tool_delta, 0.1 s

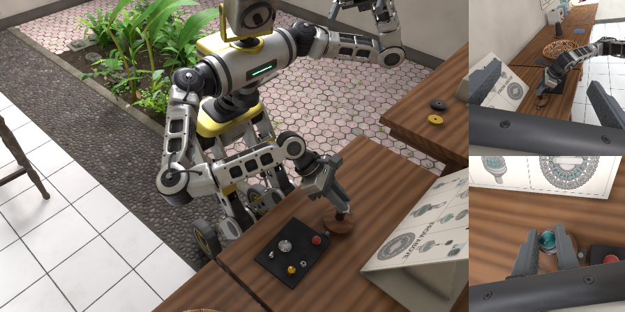R 257 739 558, 67 68 -30, -41 0 -91, 20. L 293 407 899, -39 19 -90, -80 41 43, 110. Base. Camera 835, -2 71 70, 100 2 0

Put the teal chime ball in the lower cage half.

R500500500500500500515 L500500500 B500500500
